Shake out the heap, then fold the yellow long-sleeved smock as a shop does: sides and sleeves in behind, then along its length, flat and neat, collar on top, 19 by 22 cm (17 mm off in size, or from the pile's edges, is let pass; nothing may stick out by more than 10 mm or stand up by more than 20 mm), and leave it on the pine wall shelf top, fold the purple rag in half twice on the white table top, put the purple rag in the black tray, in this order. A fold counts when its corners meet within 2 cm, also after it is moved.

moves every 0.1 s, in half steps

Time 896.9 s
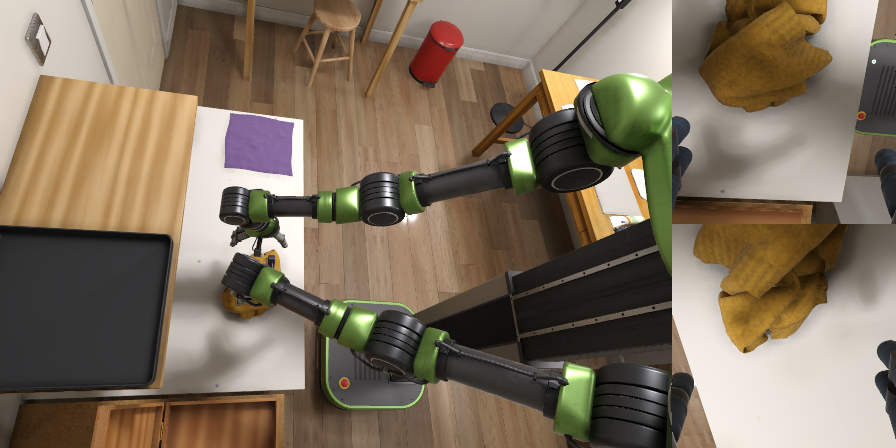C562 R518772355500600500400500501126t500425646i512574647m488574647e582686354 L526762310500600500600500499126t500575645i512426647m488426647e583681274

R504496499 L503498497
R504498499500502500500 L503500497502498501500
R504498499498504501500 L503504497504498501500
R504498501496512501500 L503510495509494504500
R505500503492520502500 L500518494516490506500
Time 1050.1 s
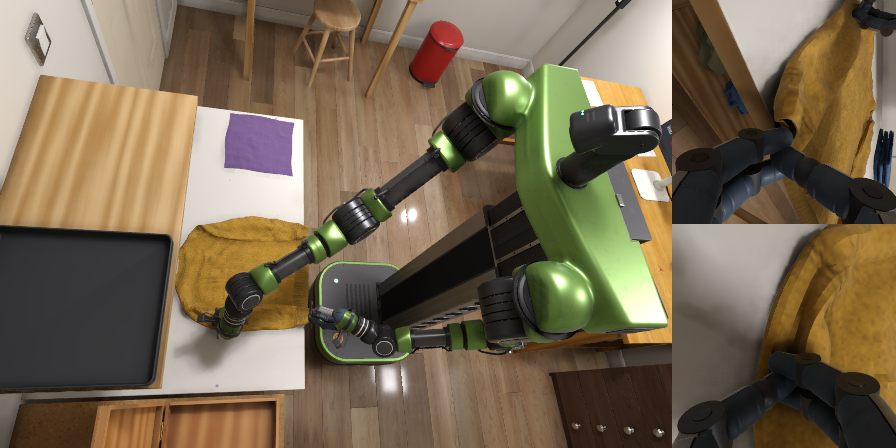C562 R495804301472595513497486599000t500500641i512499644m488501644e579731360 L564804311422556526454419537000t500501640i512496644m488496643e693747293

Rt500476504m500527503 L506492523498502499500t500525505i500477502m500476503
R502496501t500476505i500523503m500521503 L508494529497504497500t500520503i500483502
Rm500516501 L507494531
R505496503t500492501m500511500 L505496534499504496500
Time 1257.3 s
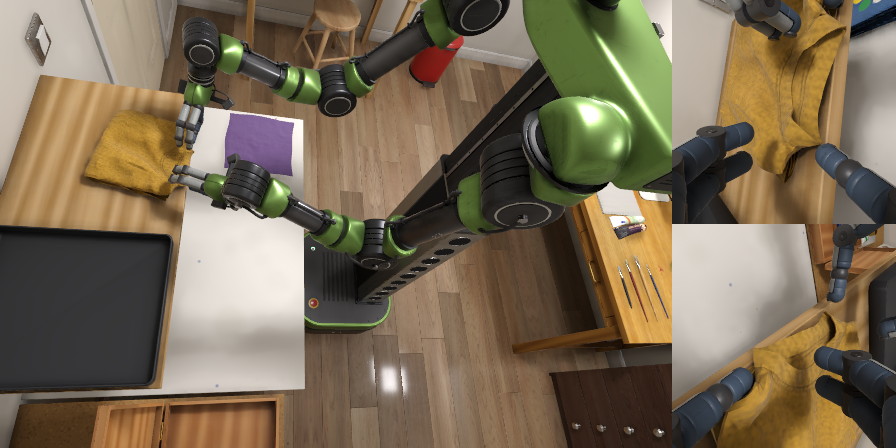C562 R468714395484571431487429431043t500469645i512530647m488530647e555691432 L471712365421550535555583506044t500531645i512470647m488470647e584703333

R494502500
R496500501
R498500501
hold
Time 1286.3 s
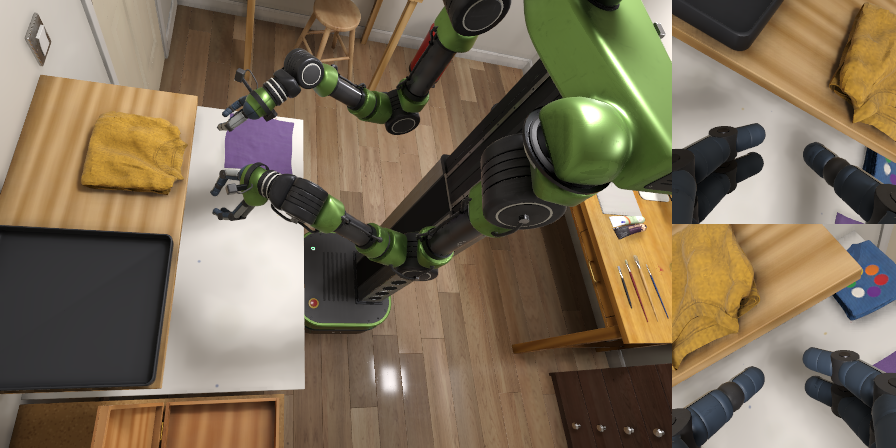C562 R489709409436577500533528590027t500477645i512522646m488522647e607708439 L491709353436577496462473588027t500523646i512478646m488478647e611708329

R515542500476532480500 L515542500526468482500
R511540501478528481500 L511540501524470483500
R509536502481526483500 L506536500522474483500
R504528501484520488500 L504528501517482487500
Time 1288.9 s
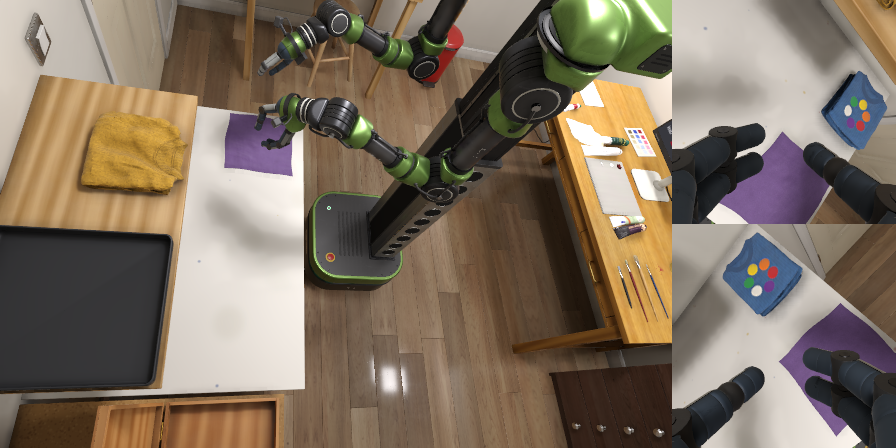C562 R512718470447585498554536576027t500477645i512522646m488522647e631708500 L514718414447585498441465572027t500523646i512478646m488478647e634708390

B481451500
B484458500
B487466500
B491475500
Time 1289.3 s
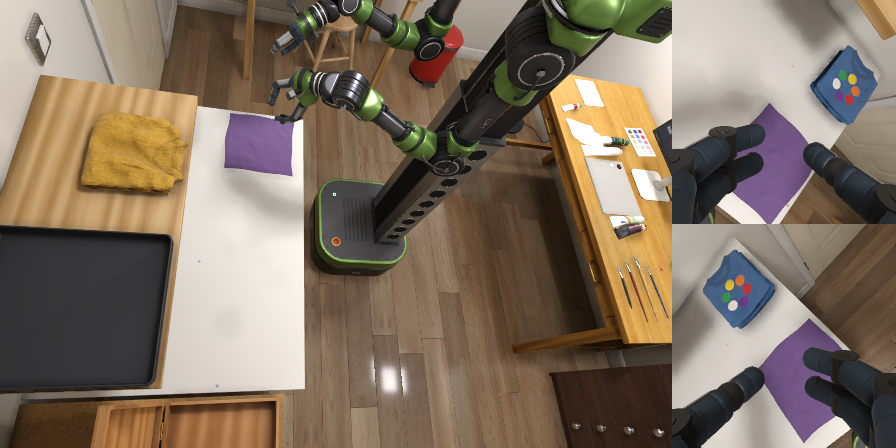C562 R519718490447585498554536576027t500477645i512522646m488522647e637708520 L521718434447585498441465572027t500523646i512478646m488478647e641708409

B494484500
hold
hold
hold
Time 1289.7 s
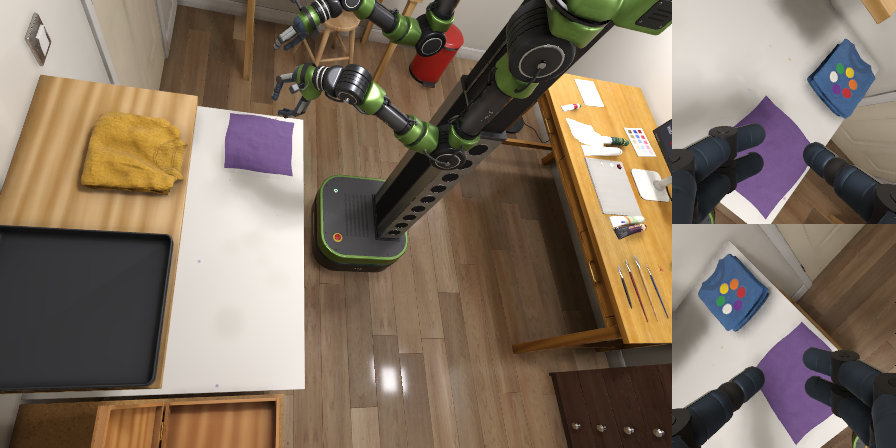C562 R520718494447585498554536576027t500477645i512522646m488522647e638708524 L522718438447585498441465572027t500523646i512478646m488478647e642708413

L501500498
hold
R506498507
hold
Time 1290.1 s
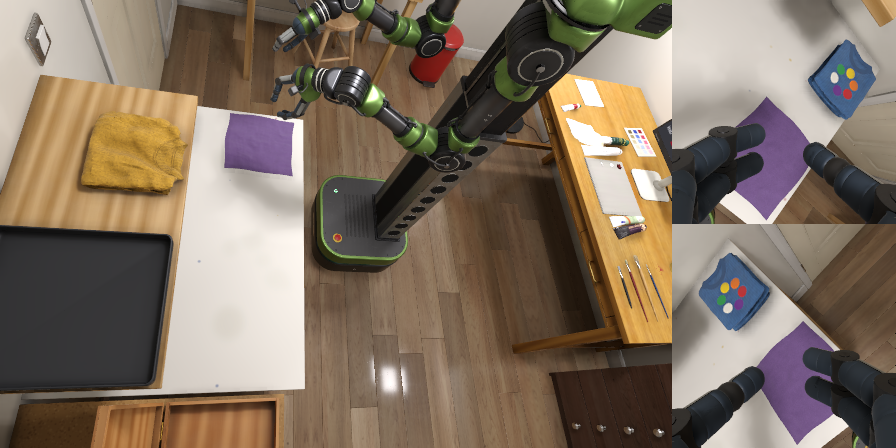C562 R520718493447585498554535576027t500477645i512522646m488522647e639708524 L522718437447585498441464572027t500523646i512478646m488478647e642708413

hold
hold
hold
hold
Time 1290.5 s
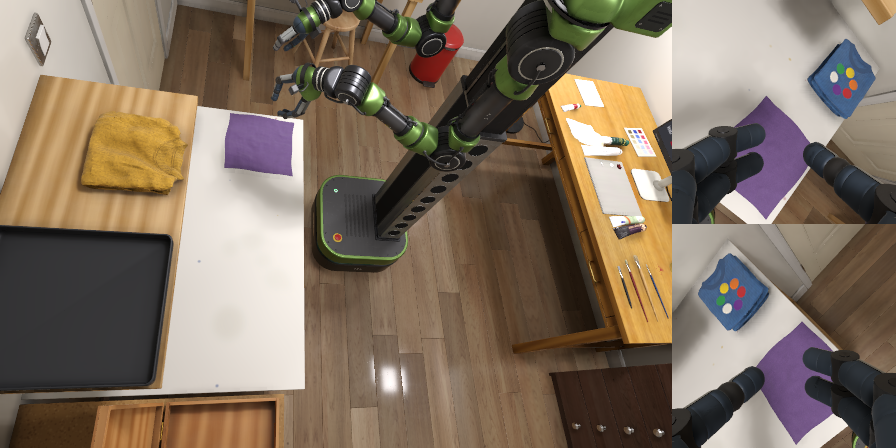C562 R520718493447585498554535576027t500477645i512522646m488522647e639708524 L522718437447585498441464572027t500523646i512478646m488478647e642708413

R502504499 L502504499
R504512501e500514500 L502512501e500514500
R504524501e500526500 L504524501e498526501
R502536501e498540501 L504536501e498540501
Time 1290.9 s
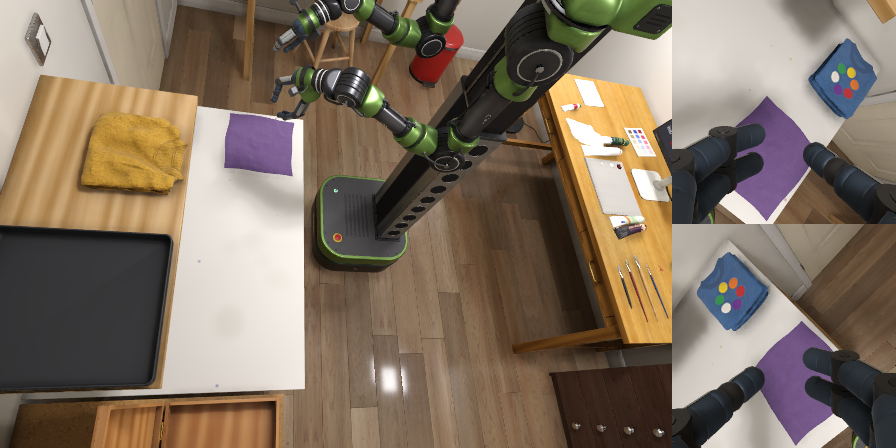C562 R520720493447585498554535576027t500477645i512522646m488522647e639709524 L522720437447585498441464572027t500523646i512478646m488478647e642709413

R502546499e498548501 L502546499e500548500
R502558499e500552500 L502558499e502552499
R502564499e502554501 L502564499e504554499
R502562499e502554499 L502562501e502554499
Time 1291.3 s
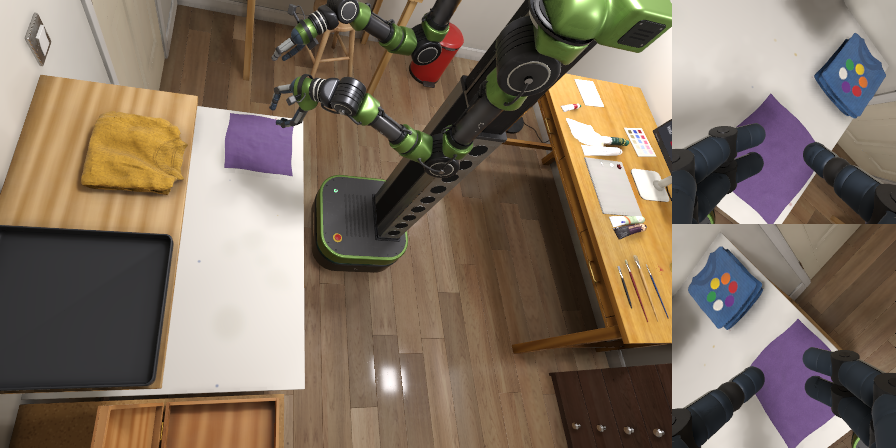C562 R520729493447585498554535576027t500477645i512522646m488522647e639717524 L522729437447585498441465572027t500523646i512478646m488478647e643717413

R502556501e500554500 L502556501e500554500
R502552501e500554500 L502552501e498554501
R502554501e500554500 L502552499e500554500
R502552499e498554501 L502552499e498554501
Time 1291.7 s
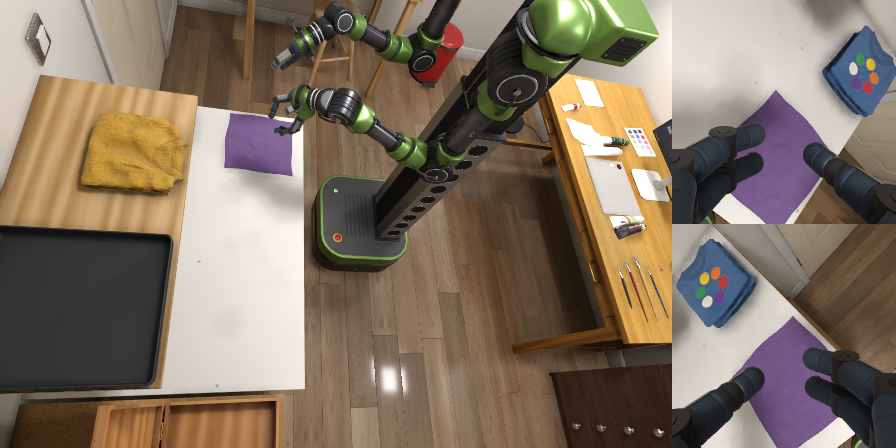C562 R520739493447585498554535576027t500477645i512522646m488522647e640726524 L522739438447585498441465572027t500523646i512478646m488478647e643726413

R502552499e500554500 L502552499e500554500
R502550499e498554501 L502552499e498554501
R502550499e498554501 L502550499e498554501
R502552499e498554501 L502552499e498554501
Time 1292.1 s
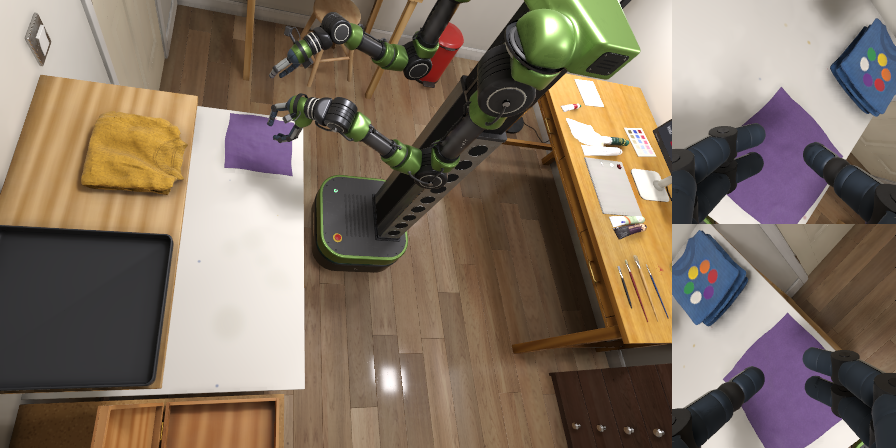C562 R520748493447585498554535576027t500477645i512522646m488522647e639735524 L522748437447585498441465572027t500523646i512478646m488478647e643735413

R502550499e498554501 L502550499e498554501
R502552499e500554500 L502552501e500554500
R502550499e498554501 L502550501e498554501
R502552499e500554500 L502552501e498554501
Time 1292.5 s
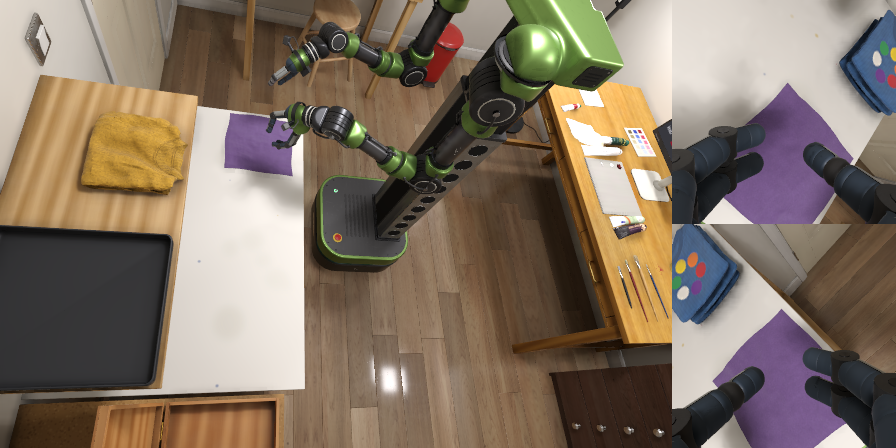C562 R520757493447585498554535576027t500477645i512522646m488522647e639744524 L522756437447585498441464572027t500523646i512478646m488478647e643744413

R502552501e500554500 L502552499e498554501
R502552501e500554500 L502552499e498554501
R502552501e500554500 L502552499e500554500
R502552499e500554500 L502552499e500554500
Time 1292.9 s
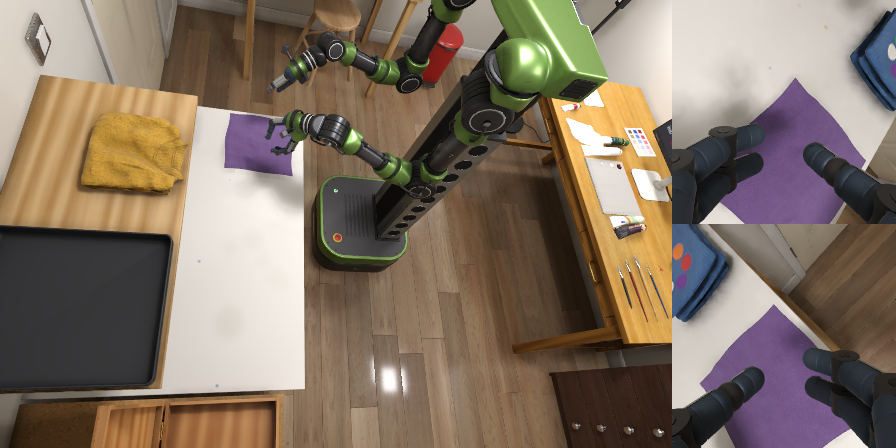C562 R520765493447585498554535576027t500477645i512522646m488522647e639753524 L522765437447585498441464572027t500523646i512478646m488478647e643753413

R502552499e500554500 L502552499e500554500
R502554499e500554500 L502552499e500554500
R502552499e498554501 L502552499e498554501
R502546499e498554499 L502546499e496554501
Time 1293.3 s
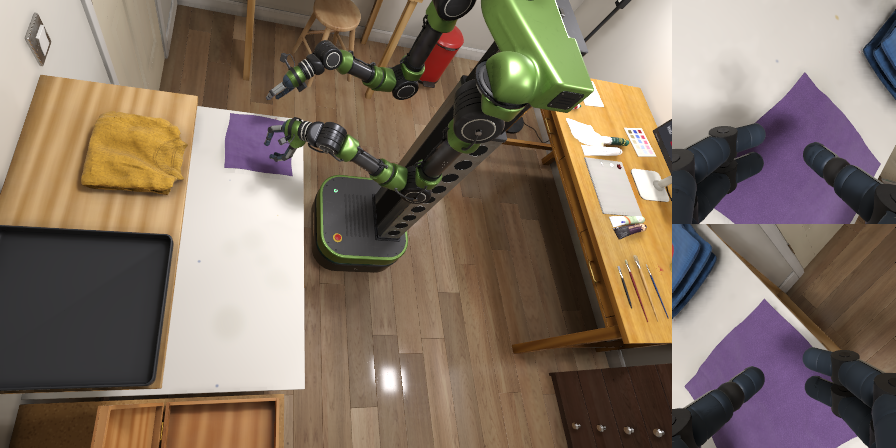C562 R520774493447585498554535576027t500477645i512522646m488522647e639762524 L522774437447585498441464572027t500523646i512478646m488478647e643762413

R502536499e494552500 L502536501e494552502
R502524499e496538499 L502524501e494538502
hold
hold
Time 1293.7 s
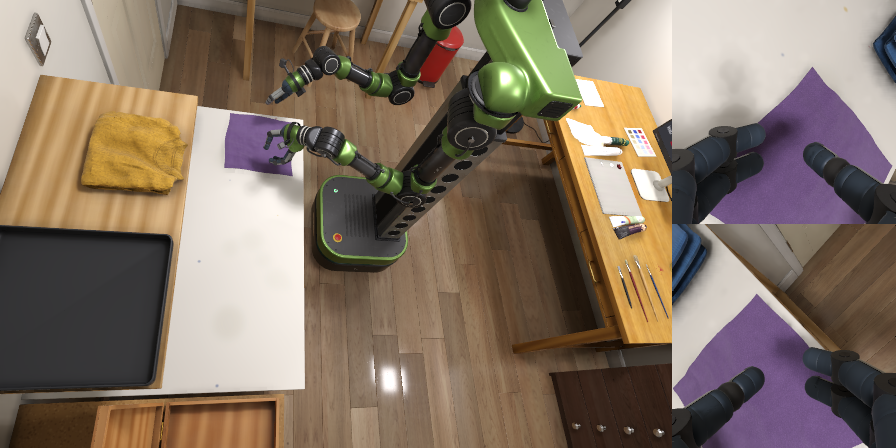C562 R520779493447585498554535576027t500477645i512522646m488522647e639769524 L522779437447585498441464572027t500523646i512478646m488478647e642769413

L502502499
hold
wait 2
R498502501499502498500 L498502501499498498500
R494504500499504496500 L492504500501496496500
